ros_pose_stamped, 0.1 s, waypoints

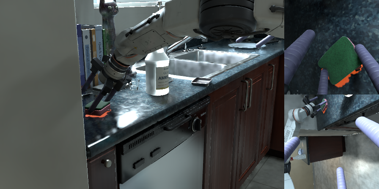R 497 -50 230, 51 70 -50, 58 -71 -41, 116. L 849 367 36, 61 11 -79, -23 -92 -31, 85. Camera 114 1074 349, 58 -77 -28, -80 -60 -2
right_pose: {position: {x: 0.4974, y: -0.0500, z: 0.2297}, orientation: {x: -0.843, y: -0.195, z: -0.378, w: 0.328}}
right_gripper: {position: 0.1160}
left_pose: {position: {x: 0.8486, y: 0.3667, z: 0.0355}, orientation: {x: -0.931, y: 0.162, z: -0.307, w: 0.113}}
left_gripper: {position: 0.0853}

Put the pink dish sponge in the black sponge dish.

right_pose: {position: {x: 0.4975, y: -0.0488, z: 0.2294}, orientation: {x: -0.843, y: -0.195, z: -0.379, w: 0.328}}
left_pose: {position: {x: 0.8197, y: 0.3582, z: 0.0345}, orientation: {x: -0.932, y: 0.158, z: -0.307, w: 0.113}}
left_gripper: {position: 0.0850}
